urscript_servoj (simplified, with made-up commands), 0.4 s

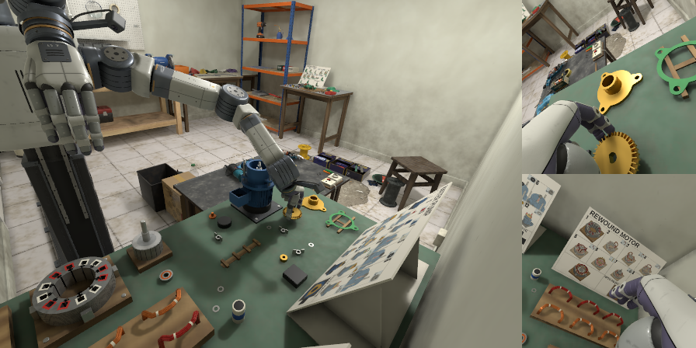R joints 141 -2 -111 104 -81 66 -79, 441 116 387, 0 0 -100, 100 0 0, 96, tips 15 -12 123, 21 106 124, 4 106 125, -13 107 122, -28 104 102. L joints 54 65 -75 71 51 -91 128, 468 615 42, 0 0 -100, 45 -89 0, 59, tips 15 -12 125, 23 -86 126, 6 -86 125, -9 -41 57, -21 -40 52. Torso joints 706. Base. Camera 920 115 537, -69 54 -48, 59 81 6
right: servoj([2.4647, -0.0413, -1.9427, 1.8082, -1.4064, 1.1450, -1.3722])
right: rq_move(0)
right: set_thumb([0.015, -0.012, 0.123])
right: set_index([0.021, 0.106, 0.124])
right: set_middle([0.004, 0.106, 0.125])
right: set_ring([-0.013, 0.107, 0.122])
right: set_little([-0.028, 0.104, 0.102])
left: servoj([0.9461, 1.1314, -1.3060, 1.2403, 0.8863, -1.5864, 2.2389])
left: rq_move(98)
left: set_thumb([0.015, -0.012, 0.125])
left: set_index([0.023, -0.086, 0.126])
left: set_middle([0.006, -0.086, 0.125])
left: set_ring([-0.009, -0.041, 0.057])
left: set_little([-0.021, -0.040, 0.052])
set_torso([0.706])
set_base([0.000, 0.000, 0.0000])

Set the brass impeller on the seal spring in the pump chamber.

right: servoj([2.4660, -0.0403, -1.9426, 1.8110, -1.4072, 1.1447, -1.3701])
left: servoj([0.9498, 1.3328, -1.3079, 1.6114, 0.7735, -1.4325, 1.9517])
left: rq_move(137)
left: set_thumb([0.015, -0.029, 0.123])
left: set_index([0.023, -0.082, 0.126])
left: set_middle([0.006, -0.075, 0.124])
left: set_ring([-0.010, -0.041, 0.057])
left: set_little([-0.021, -0.041, 0.052])
set_base([0.000, 0.000, -0.0003])
